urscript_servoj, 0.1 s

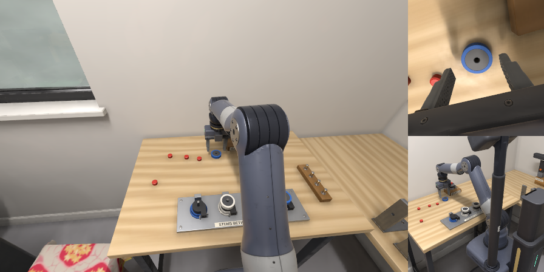R joints -4 44 61 0 75 4, 606 37 48, 0 0 -100, 0 -100 0, 67. Torso joints 366. Base. Camera 27 146 584, 78 -7 -62, -9 -100 0
servoj([-0.0661, 0.7600, 1.0644, 0.0027, 1.3172, 0.0685])
rq_move(101)
set_torso([0.366])
set_base([0.000, 0.000, 0.0000])

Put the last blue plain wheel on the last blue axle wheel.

servoj([-0.0660, 0.7640, 1.0710, 0.0027, 1.3067, 0.0683])
